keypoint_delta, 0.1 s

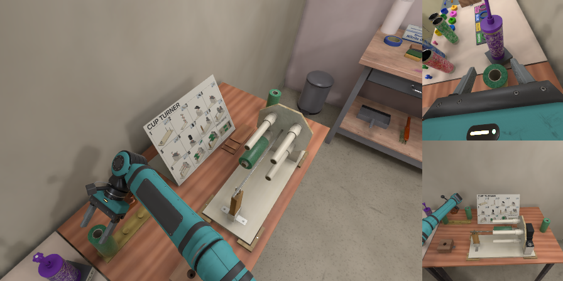R -341 775 304, -47 57 -67, -82 0 58, 76. Base. Camera 948, 1 76 65, 100 -2 0

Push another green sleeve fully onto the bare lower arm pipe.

R499535500 B500500500
